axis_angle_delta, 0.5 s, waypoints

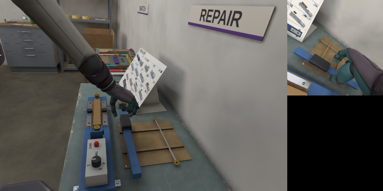R 584 -55 135, 1 1 -100, 100 0 1, 43, tips 15 18 125, 24 76 126, 6 76 125, -10 40 66, -22 39 59. Base. Camera 497 -621 511, 25 86 -45, 97 -24 8

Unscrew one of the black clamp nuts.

position: -0.3 0.5 1.0; rotation: 0.23 0.97 0.11 0.2; thumb: 0.0 0.0 0.0; index: 0.0 0.0 0.0; middle: 0.0 0.0 0.0; ring: 0.0 0.0 0.0; little: 0.1 0.0 0.0
base: 0.0 0.0 0.0
